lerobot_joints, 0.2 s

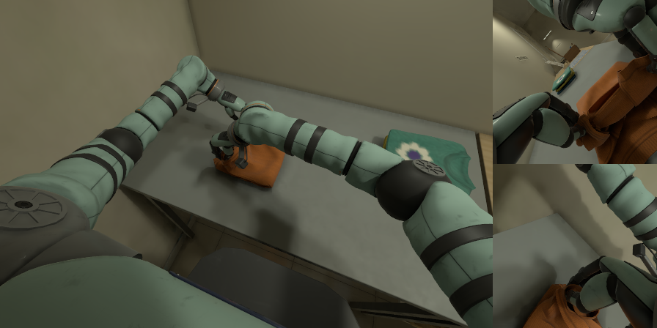R joints 76 -2 -74 63 86 -55 7, 398 237 68, 0 0 -100, 9 100 0, 0, tips 13 36 103, 18 47 105, 5 45 104. L joints 42 38 -18 63 125 -99 -50, 534 237 68, 2 -25 -97, -8 97 -25, 0, tips 15 -37 103, 19 -50 106, 5 -42 103. Torso joints 275. Base. Head 22 53. Camera 108 31 588, 48 23 -85, 38 -92 -3
{"right_j1.pos": 76.0, "right_j2.pos": -1.7, "right_j3.pos": -73.8, "right_j4.pos": 63.4, "right_j5.pos": 86.4, "right_j6.pos": -55.2, "right_j7.pos": 6.5, "right_grip.pos": 0, "right_thumb_x.pos": 13.4, "right_thumb_y.pos": 36.1, "right_thumb_z.pos": 102.9, "right_index_x.pos": 18.5, "right_index_y.pos": 47.2, "right_index_z.pos": 104.5, "right_middle_x.pos": 4.7, "right_middle_y.pos": 45.2, "right_middle_z.pos": 103.6, "left_j1.pos": 41.9, "left_j2.pos": 38.5, "left_j3.pos": -17.8, "left_j4.pos": 62.9, "left_j5.pos": 125.1, "left_j6.pos": -98.8, "left_j7.pos": -49.7, "left_grip.pos": 0, "left_thumb_x.pos": 14.9, "left_thumb_y.pos": -37.2, "left_thumb_z.pos": 102.9, "left_index_x.pos": 18.6, "left_index_y.pos": -50.1, "left_index_z.pos": 106.2, "left_middle_x.pos": 4.7, "left_middle_y.pos": -42.4, "left_middle_z.pos": 103.4, "t1.pos": 275.3, "forward.pos": 0.0, "left.pos": 0.0, "turn_left.pos": 0.0, "pan.pos": 22.4, "tilt.pos": 53.3}

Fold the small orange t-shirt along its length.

{"right_j1.pos": 76.3, "right_j2.pos": -1.5, "right_j3.pos": -76.4, "right_j4.pos": 63.2, "right_j5.pos": 86.0, "right_j6.pos": -52.2, "right_j7.pos": 6.7, "right_grip.pos": 0, "right_thumb_x.pos": 18.1, "right_thumb_y.pos": 67.7, "right_thumb_z.pos": 82.9, "right_index_x.pos": 15.8, "right_index_y.pos": 24.4, "right_index_z.pos": 92.3, "right_middle_x.pos": 3.7, "right_middle_y.pos": 37.0, "right_middle_z.pos": 99.4, "left_j1.pos": 41.9, "left_j2.pos": 37.4, "left_j3.pos": -17.7, "left_j4.pos": 60.8, "left_j5.pos": 124.7, "left_j6.pos": -98.6, "left_j7.pos": -51.9, "left_grip.pos": 0, "left_thumb_x.pos": 17.8, "left_thumb_y.pos": -68.5, "left_thumb_z.pos": 82.9, "left_index_x.pos": 15.7, "left_index_y.pos": -22.5, "left_index_z.pos": 91.8, "left_middle_x.pos": 4.3, "left_middle_y.pos": -34.0, "left_middle_z.pos": 98.3, "t1.pos": 276.2, "forward.pos": 0.1, "left.pos": 0.0, "turn_left.pos": 0.0, "pan.pos": 22.4, "tilt.pos": 53.3}
